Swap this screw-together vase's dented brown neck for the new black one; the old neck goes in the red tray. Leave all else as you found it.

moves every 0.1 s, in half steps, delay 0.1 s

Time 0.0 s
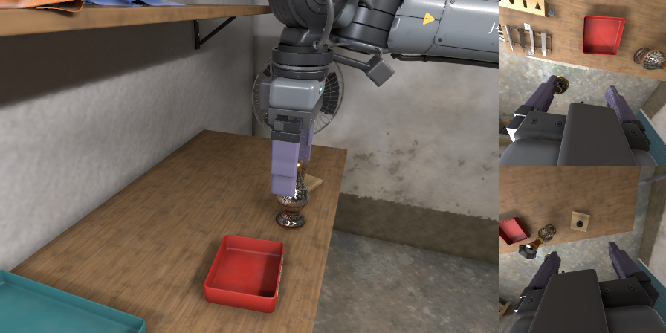C527 R537530467500600500534500594094e623500458 L516556346500600500534500594094e604513338

hold
B502504501
B506515505
B511528510
B516541514
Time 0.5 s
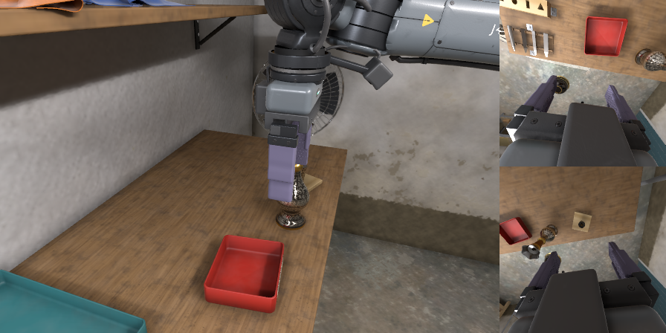C527 R532530461500600500532500595094e618500453 L513556339500600500532500595094e600513332

B519549516
B520553517
B520551517
B518546516
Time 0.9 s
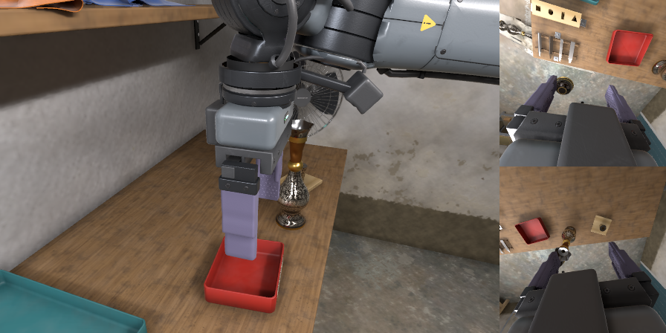C527 R513530435500600500527500596094e599500432 L500556312500600500527500596094e588513311

B515537513
B510525509
B504511504
hold
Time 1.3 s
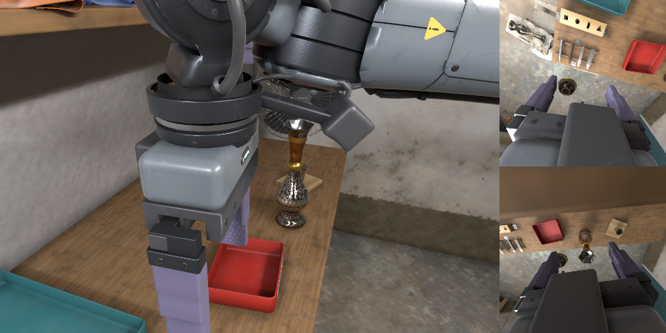C527 R503530420500600500525500597094e589500420 L494556297500600500524500597094e582513299

hold
hold
hold
hold
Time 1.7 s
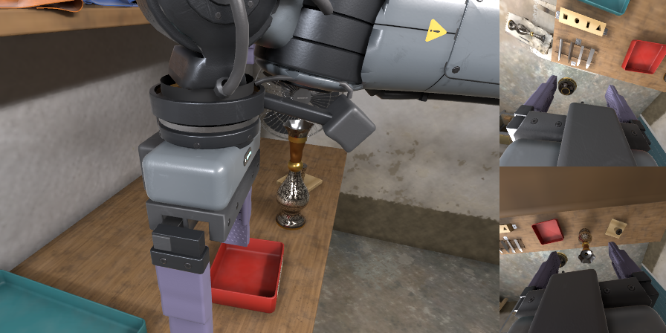C527 R504530421500600500525500597094e590500420 L494556299500600500525500597094e582513299

hold
R500502500 L500502500
R500514500e500514500 L500514500e500516500
R500532500e500534500 L500532500e500534500
R502544500e500544500 L502544500e500544500
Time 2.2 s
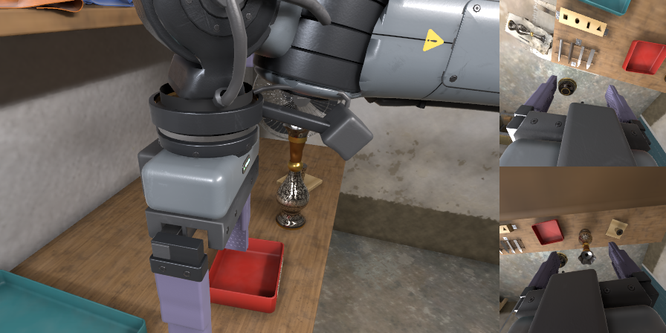C527 R503533421500600500525500597094e590503420 L494560299500600500525500597094e582516299

R500542500e500542500 L500544500e500542500
R500536500e500538500 L500536500e500538498
R500522500e500524500 L500520500e500526498
hold
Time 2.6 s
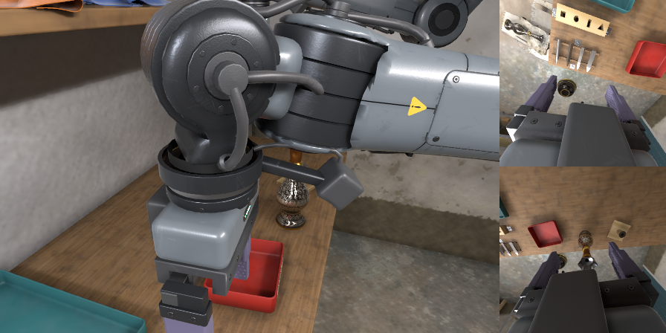C527 R504541421500600500525500597094e590512420 L494567299500600500525500597094e582524299

L498500500
hold
hold
hold
R496506507500498502500 L509500504493514505500
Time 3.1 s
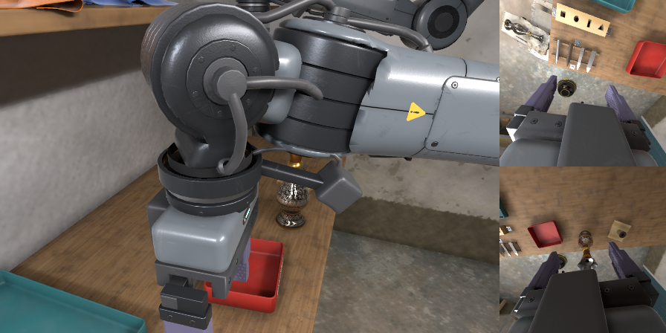C527 R503541421500600500525500597094e590511420 L494567298500600500525500597094e582524299

R494514517501496504500 L519502506486532509500
R496524530501494504500 L531504510481548514500
R490532539502494509500 L536502514474560517500
R488538547502492511500 L541502519470568516500
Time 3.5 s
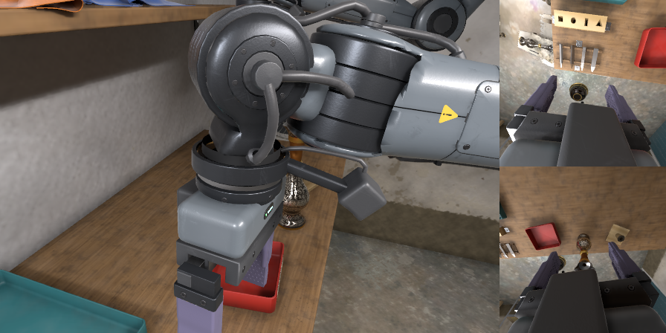C527 R502545426497600501521500598094e591513424 L499567300490599489550514585094e594527292

R488542547502490511500 L542500523469572512500
R488542549502490513500 L543498527469574510500
R488542551502490513500 L545498532468578508500
R492546549502488513500 L548500536466582505500
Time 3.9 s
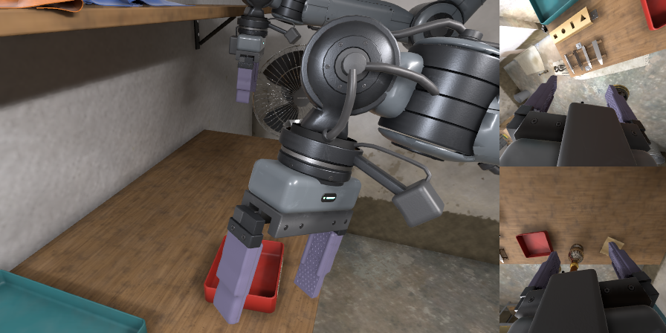C527 R500554437488599501514500599094e595515429 L509567305470593477584537540094e605523272

R492546547501486515500 L544498544467582503500
R495546546501486516500 L545496550467584501500
R495546546501486516500 L543496558467586499500
R499550543500486518500 L540496563470586498500
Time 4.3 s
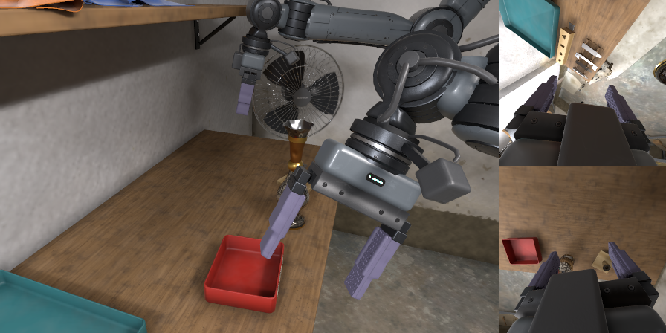C527 R498565447477597501504500600094e600517434 L520567316453585479587541471094e595509252

R504548540500484520500 L537494569472586498500
R512552533498482520500 L534494574472584498500
R515552528498480522500 L529494577474584499500
R525550519497478524500 L525492585475584501500
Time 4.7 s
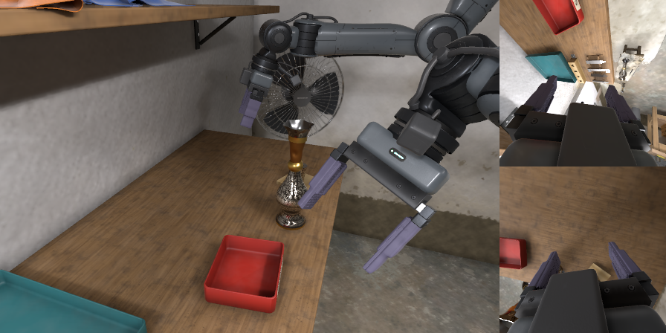C527 R500576455463593496490500600094e608521438 L529566331444583494548527417094e576497249

R535548509495478525500 L521492586477584501500e436478526
R540542494495478525500 L514490591477584503500e456498534
R544536483493478523500 L515490595477584503500e463510541
R548530473494480521500 L508488600474584505500e464520554
